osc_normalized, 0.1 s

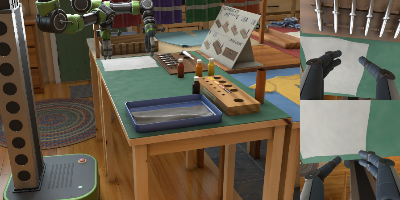R 334 142 872, 0 -1 -100, 11 -99 1, 42, tips 0 -30 145, 12 29 147, -12 29 147. L 571 167 872, 0 1 -100, 11 -99 -1, 42, tips 0 30 146, 12 -29 147, -12 -29 147. Base. Camera 324 -1876 1389, 11 93 -36, 99 -13 -3

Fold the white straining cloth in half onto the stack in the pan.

[0.000, 0.000, 0.000, 0.000, 0.000, 0.000, 0.33, 0.000, 0.000, 0.000, 0.000, 0.000, 0.000, 0.000, 0.000, 0.000, 0.000, 0.000, 0.000, 0.000, 0.000, 0.000, 0.34, 0.000, 0.000, 0.000, 0.000, 0.000, 0.000, 0.000, 0.000, 0.000, 0.000, 0.020, 0.000]
